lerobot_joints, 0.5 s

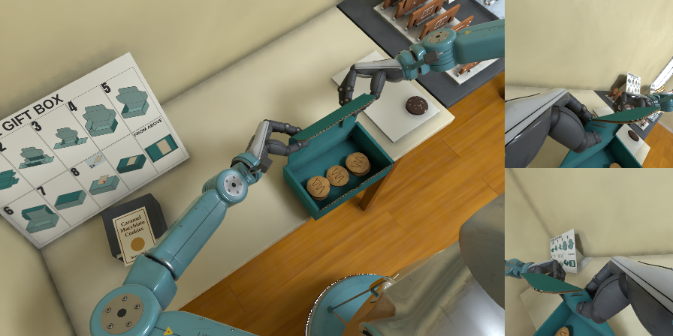R joints 102 50 -123 97 13 27 141, 492 -97 158, -37 84 -41, 92 38 -5, 5, tips 14 27 123, 19 45 124, 4 48 123. L joints 87 49 -103 107 135 -5 17, 485 31 158, -25 -88 -41, -97 25 5, 3, tips 15 -29 124, 23 -48 125, 5 -47 125. Torso joints 293. Base. Camera 162 284 900, 38 -16 -91, -50 -86 -6
{"right_j1.pos": 101.8, "right_j2.pos": 50.4, "right_j3.pos": -123.2, "right_j4.pos": 96.6, "right_j5.pos": 13.5, "right_j6.pos": 26.9, "right_j7.pos": 140.6, "right_grip.pos": 5, "right_thumb_x.pos": 13.6, "right_thumb_y.pos": 26.6, "right_thumb_z.pos": 123.5, "right_index_x.pos": 18.6, "right_index_y.pos": 45.3, "right_index_z.pos": 123.7, "right_middle_x.pos": 4.2, "right_middle_y.pos": 47.8, "right_middle_z.pos": 122.7, "left_j1.pos": 86.7, "left_j2.pos": 49.2, "left_j3.pos": -103.3, "left_j4.pos": 107.2, "left_j5.pos": 134.8, "left_j6.pos": -4.9, "left_j7.pos": 17.1, "left_grip.pos": 4, "left_thumb_x.pos": 14.9, "left_thumb_y.pos": -29.2, "left_thumb_z.pos": 124.1, "left_index_x.pos": 22.7, "left_index_y.pos": -47.9, "left_index_z.pos": 124.7, "left_middle_x.pos": 4.7, "left_middle_y.pos": -47.4, "left_middle_z.pos": 125.0, "t1.pos": 292.9, "forward.pos": 0.0, "left.pos": 0.0, "turn_left.pos": 0.0}

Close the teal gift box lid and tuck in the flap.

{"right_j1.pos": 101.8, "right_j2.pos": 48.9, "right_j3.pos": -123.2, "right_j4.pos": 93.9, "right_j5.pos": 13.6, "right_j6.pos": 28.3, "right_j7.pos": 141.3, "right_grip.pos": 0, "right_thumb_x.pos": 15.7, "right_thumb_y.pos": 40.9, "right_thumb_z.pos": 120.6, "right_index_x.pos": 19.6, "right_index_y.pos": 35.3, "right_index_z.pos": 118.7, "right_middle_x.pos": 4.2, "right_middle_y.pos": 46.6, "right_middle_z.pos": 122.3, "left_j1.pos": 85.4, "left_j2.pos": 48.4, "left_j3.pos": -100.9, "left_j4.pos": 104.8, "left_j5.pos": 134.9, "left_j6.pos": -7.0, "left_j7.pos": 16.6, "left_grip.pos": 0, "left_thumb_x.pos": 14.3, "left_thumb_y.pos": -45.5, "left_thumb_z.pos": 119.1, "left_index_x.pos": 19.9, "left_index_y.pos": -37.2, "left_index_z.pos": 119.8, "left_middle_x.pos": 4.8, "left_middle_y.pos": -44.2, "left_middle_z.pos": 123.6, "t1.pos": 292.9, "forward.pos": 0.0, "left.pos": 0.1, "turn_left.pos": 0.0}
